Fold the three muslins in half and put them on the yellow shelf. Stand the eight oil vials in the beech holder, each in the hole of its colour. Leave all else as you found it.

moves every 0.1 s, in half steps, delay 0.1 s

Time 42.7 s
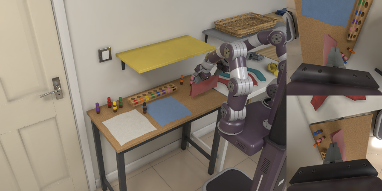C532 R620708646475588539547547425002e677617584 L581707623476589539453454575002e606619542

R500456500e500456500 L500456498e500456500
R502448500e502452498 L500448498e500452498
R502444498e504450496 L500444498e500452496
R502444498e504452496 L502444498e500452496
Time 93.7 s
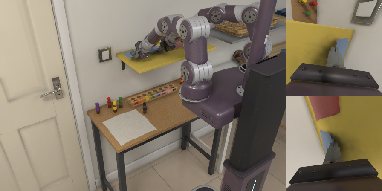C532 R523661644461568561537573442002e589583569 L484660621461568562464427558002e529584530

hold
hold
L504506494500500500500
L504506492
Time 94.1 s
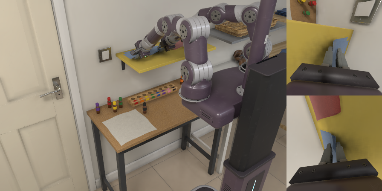C532 R523661644461568562537573443017e589583569 L484659621461568563464426557016e529584530

R504502492 L507506490
R509502488 L509506486
R513500483 L513506479
R517500475500502500500 L517504473
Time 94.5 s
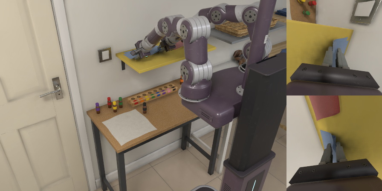C532 R524661643460568562537573443016e591583567 L485659620461567563464426557016e530584528

R520500471 L520504469
R520498471 L522502469
R517496475 L520500471
R515494477500500500505 L517498473498500500505
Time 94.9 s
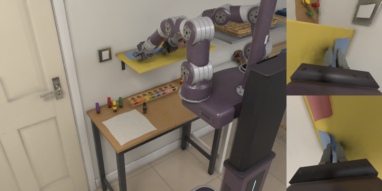C532 R528660637461568562536574443017e594583563 L489659614461568563464426557017e533584523

R513494477 L515494477
R513490479498500498504 L515494477496500498500
R515486479496500498500 L513486479496500498500
R513482479494500496500 L513482479496500496500
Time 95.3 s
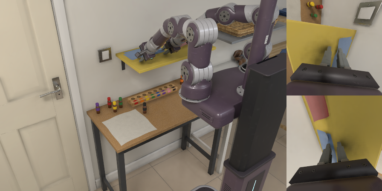C532 R530658633461569562537573442021e597580560 L491657610461569561463428558021e535580519

R513480479492500496500 L515480479494500496500
R513480481492500496504 L513480481492500496504
R511480485494500496500 L511480485492500496500
R509484490496500496503 L509484490
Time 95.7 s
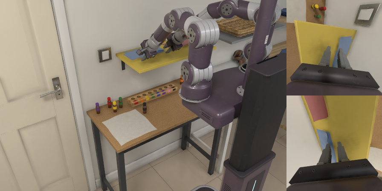C532 R533654629463573558539569439025e597572559 L494653606464573558461431562025e535572519

R506490494496500498500 L504490494496500498500
R504494494 L502494494
L502496496
hold
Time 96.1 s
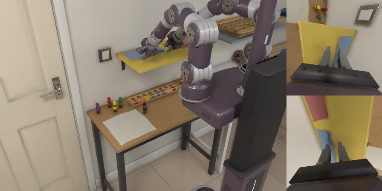C532 R533653628464574557540567437026e597569559 L494652605464574557460433563025e535569519

hold
hold
L500498502
L496498508
L491498516
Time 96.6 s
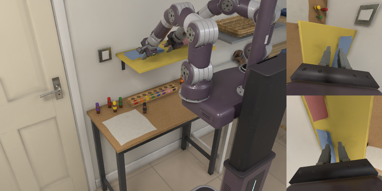C532 R533653628464574557540567437026e597569559 L494652606464574557460433563025e535569520

L487500521
L483498527
L478498533
L478498535
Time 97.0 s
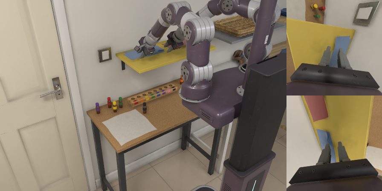C532 R533653628464574557540567437026e597569559 L490652612464574557460433563025e531569526

L478500533
L478500533
L478498533
L480500533
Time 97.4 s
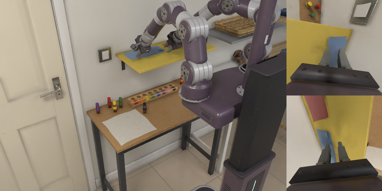C532 R533653628464574557540567437026e597569559 L485653620464575556460433563025e528571534

L478502535
L478506535
L478512531
L483514523
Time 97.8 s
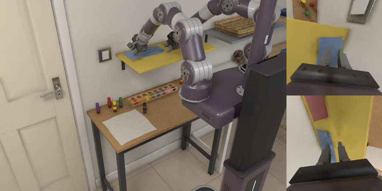C532 R533653628464574557540567437026e598569559 L480655628464575556460433563025e524574541

L491516514
L498512504
L500508500
hold
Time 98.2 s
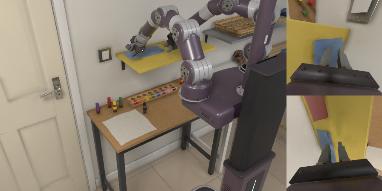C532 R533653628464574557540567437026e598569559 L479658630464574557460433563025e523578543

hold
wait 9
L502502498
hold
L502500498
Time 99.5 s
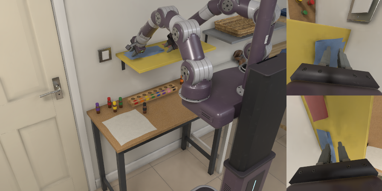C532 R533653628464574557540567437026e597569559 L479658630464574557461433563025e523578543

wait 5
L502500496
L502500494500498498500
L503500490500496498500
L503498490500494500500
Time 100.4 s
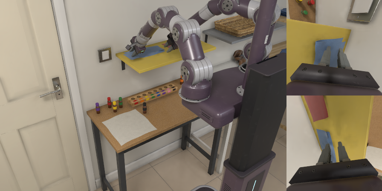C532 R533653628464574557540567437026e597569559 L479658630464574557460433562025e523578543

L505498490
L505500490500496500500
L503498490500496500500
L503498490500496500500
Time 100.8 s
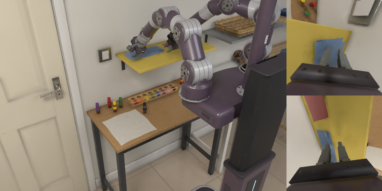C532 R533653628464574557540567437026e598569559 L479658628462574555458433561025e524578541

L502500492500496500500
hold
hold
hold
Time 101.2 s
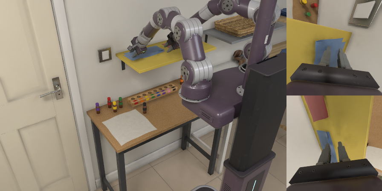C532 R533653628464574557540567437026e597569559 L479658627461574555456433560025e525579541

R504498496498500498504 L502494498498500500500
R508496492496500498500 L504488496496500498500
R513494487492502496500 L504476496494500496500
R519494479488502491505 L502468494492498494504
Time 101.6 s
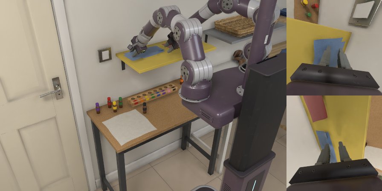C532 R535653627466577555540564435030e597566559 L480656627462576552455435562025e524576541

R528496469483500489500 L505474490488498491500
R536498466479500487504 L507488486485498489508
R538498464479500485500 L509496480485498487500
R538500462477500485505 L513500473483498487513
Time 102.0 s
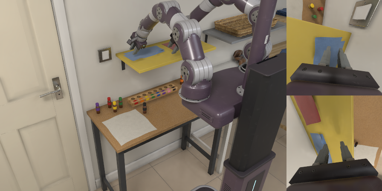C532 R541652620473586543545551427039e597556561 L481653624467584544450445567033e524572542

R538500460477500485500 L516500465481496487500
R538498460477500485504 L518500459481496485505
R540498460477500485500 L521500449479496483500
R540498460477498485504 L525500441479496483504
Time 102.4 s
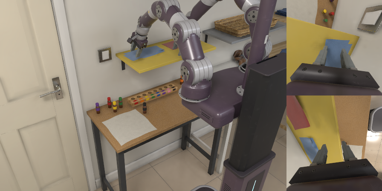C532 R549652612483594528550533420048e598551561 L484653615476592530443462573043e523569541

R538498462477498485500 L527498437479496483500
R538498462477500487504 L528498431477496481505
R538498462479500487500 L530500425477496481500
R536498462479500487503 L530500421477496481500
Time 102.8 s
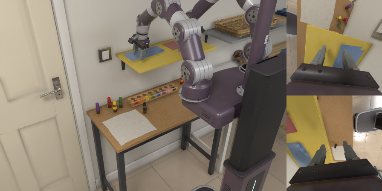C532 R557651604492599512553514416056e600549560 L490653601488598514437481576052e523565537

R532498468481500489500 L528498427479496481500
R525498475486500491500 L523498439483496485503
R519500483490500491500 L516498457487498489500
R513500489 L510500470490498493500
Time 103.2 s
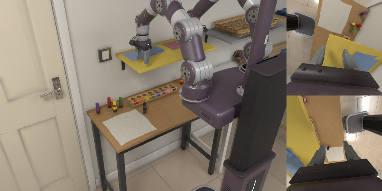C532 R563651599499600501553502415059e601548561 L495653588499600502434498575055e523562534

R506500494496500498500 L505498486
R502498496498500500504
R502498498
R502498498500500500497
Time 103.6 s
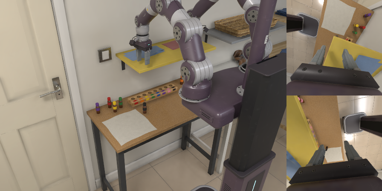C532 R563651598500600500553500415063e601548561 L495653587500600500434500575055e523562533

hold
hold
hold
B503500500
B512500500
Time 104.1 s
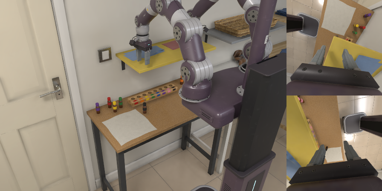C532 R563651598500600500553500415060e601549561 L495653587500600500434500575055e522562534

L500500500 B525500500
B536500500
B546500500
B552500500
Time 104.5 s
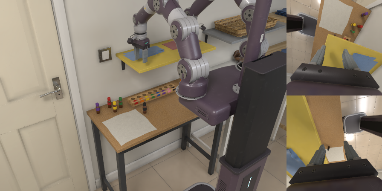C532 R557651608500600500553500415060e593549574 L489653596500600500434500575055e515562546

B554500500
B552500500
B546500500
B539500500
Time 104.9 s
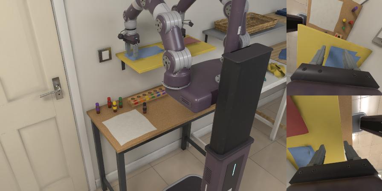C532 R544652629500600500553499415060e581548592 L476654617500600500434500575055e503562565

B528500500
B516500500
hold
hold
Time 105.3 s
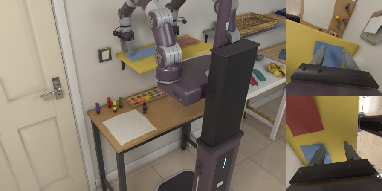C532 R539652637500600500553500415060e577548599 L471654626500600500434500575055e499561571

hold
hold
hold
hold
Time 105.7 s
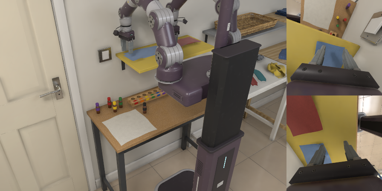C532 R539651636500600500553500415060e577549599 L472653625500600500434500575055e499562572

hold
hold
hold
L504502494
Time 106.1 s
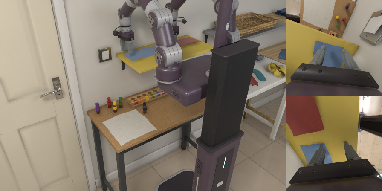C532 R539651636500600500553500415060e577548599 L471654625500600500434500575055e499562571

L504508492498500498500
L505514490
L505518488
L507520490
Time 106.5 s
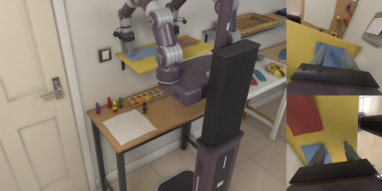C532 R539651637500600500553500415060e577549599 L472656624501600499434502575055e498562572

L504518494500500500500
R502498498 L502516496
L502512498
hold
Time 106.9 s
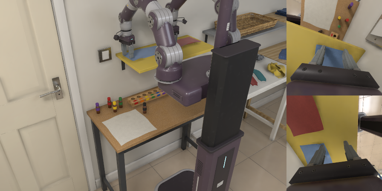C532 R539651636500600500553500415060e577549599 L472660623501600499434502575055e498564573

hold
hold
hold
L500502498
L500504498
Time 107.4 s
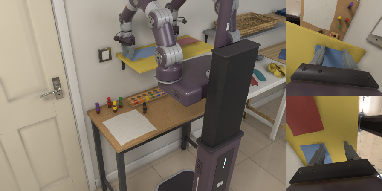C532 R539651637500600500553500415060e577549599 L472661623501600499434502575055e498564573

L502504498
L502502498
L502502498
L502502498
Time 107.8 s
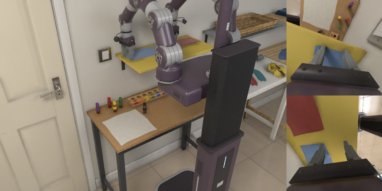C532 R539651637500600500553500415060e577549599 L472662623501600499434502575055e498565573

L502504498
L500504498
L502504498
hold
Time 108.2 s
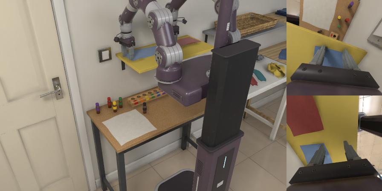C532 R539651636500600500553500415060e577549599 L472662623501600499434501575055e498565573

hold
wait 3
L500504498498500498500
hold
hold
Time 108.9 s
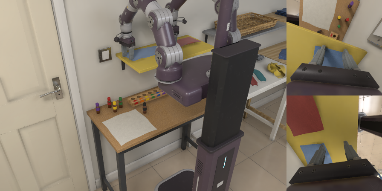C532 R539651636500600500553500415060e577549599 L472662623501600499434501575055e497565573

hold
L502502498500500500500
L502502498502500502500
hold
L502502496
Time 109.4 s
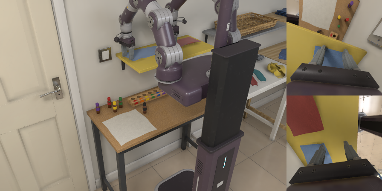C532 R539651637500600500553500415060e577549599 L472662623500600500434500575055e498564573

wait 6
L502504496
L500504498498500500505
L500504500
L498502502500500500504
